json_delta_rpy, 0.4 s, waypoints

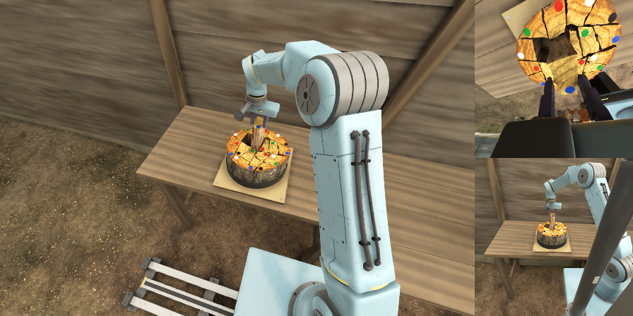R 558 298 249, 0 0 -100, -14 -99 0, 34. Base. Camera 13 205 733, 59 17 -79, 27 -96 0

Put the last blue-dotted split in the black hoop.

{"arm": {"position": {"x": 0.3, "y": 0.0, "z": -41.7}, "rotation": {"roll": 0.0, "pitch": 0.0, "yaw": 0.2}, "grip": 0.00}, "base": {"forward": 0.0, "left": 0.1, "turn_left": 0.0}}
